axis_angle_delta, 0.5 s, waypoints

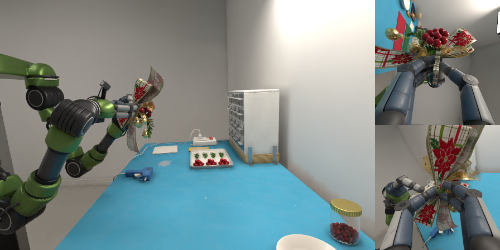R 597 -80 317, 60 80 -8, 74 -59 -31, 4, tips 0 -9 142, 12 16 147, -12 7 144. L 579 -30 313, 45 -89 2, 9 7 99, 1, tips 0 8 144, 12 -9 146, -12 -9 146. Camera 808 -790 364, -3 99 -17, 100 2 -6

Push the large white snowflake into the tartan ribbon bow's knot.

right position: 0.0 0.0 0.0; gripper: 0.0; thumb: 0.0 1.8 -0.9; index: 0.0 -2.0 -0.9; middle: 0.0 -1.2 -0.5
left position: -0.1 -0.2 0.1; rotation: 0.29 -0.08 -0.95 2.0; gripper: 0.0; thumb: 0.0 -3.0 -2.0; index: 0.0 2.5 -1.4; middle: 0.0 2.6 -1.4
